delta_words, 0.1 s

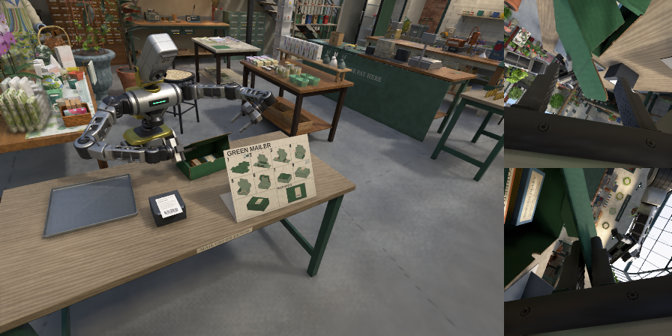R -245 659 1124, 69 13 72, -35 -80 49, 10. L -36 583 1231, -72 59 -36, 62 32 -72, 66. Base. Camera 806, 4 56 83, 100 -7 0

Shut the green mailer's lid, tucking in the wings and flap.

R right 0 tipright 1 close 10 L left 9 up 20 near 13 tipnear 4 cw 3 tipright 10 B500500500
